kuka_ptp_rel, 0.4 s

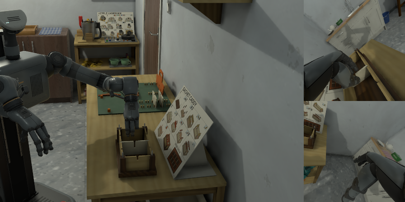R joints 25 65 5 124 62 -98 35, 535 -336 273, 0 0 -100, 100 0 0, 96, tips 17 -13 122, 29 106 123, 6 107 125, -18 107 121. L joints 43 46 -31 104 67 -71 -6, 623 117 130, 5 -2 -100, -60 80 -5, 16, tips 16 -30 124, 25 -63 125, 6 -63 125, -13 -40 67. Torso joints 541. Base. Camera 1363 -1010 879, -45 80 -40, 87 49 2

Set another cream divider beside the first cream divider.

R: PTP_REL {A1 -0.10, A2 -0.04, A3 0.06, A4 -0.18, A5 -0.01, A6 0.12, A7 -0.17}
L: PTP_REL {A1 -16.13, A2 13.39, A3 13.01, A4 15.08, A5 -1.52, A6 -0.23, A7 12.56}
L: GRIP(16.8)
